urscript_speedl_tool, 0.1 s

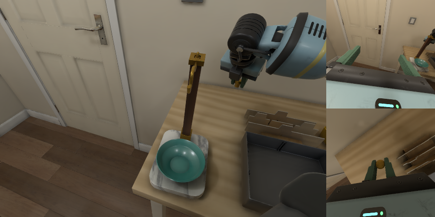R 265 299 488, 31 87 39, 76 2 -65, 22. L -432 110 0, 13 10 99, 98 13 -14, 110. Base. Head -26 41. Camera 446, 0 65 76, 100 0 0

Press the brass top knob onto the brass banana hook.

speedl(in_tool([0.018, -0.012, -0.197, 0.33, 0.02, -0.63]), a=5) # right
rq_move(254) # right
speedl(in_tool([0.000, 0.000, 0.000, 0.00, 0.00, 0.00]), a=5) # left
rq_move(0) # left
set_base([0.000, 0.000, 0.00])
set_head([0.00, 0.00])
